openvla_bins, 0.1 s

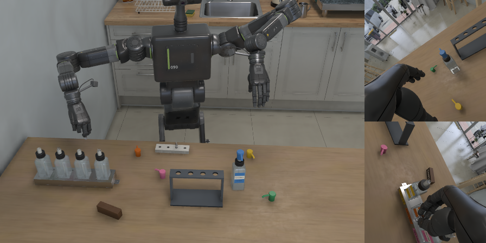R -412 44 1587, -9 75 65, 51 60 -62, 2, tips 15 39 124, 24 55 125, 6 55 125, -10 41 60, -22 40 54. L 298 -103 1573, 2 82 57, -7 -57 82, 96, tips 15 12 123, 21 -106 124, 4 -106 125, -13 -107 122, -28 -104 102. Base. Camera 2014, -2 -82 -57

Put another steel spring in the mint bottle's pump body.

108 127 117 130 130 132 0 128 128 128 128 128 128 128 128 128 128 128 128 128 128 128 128 128 128 128 128 128 255 128 128 128 128 128 128 128 128 128 128 128 128 128 128 128 128 128 128
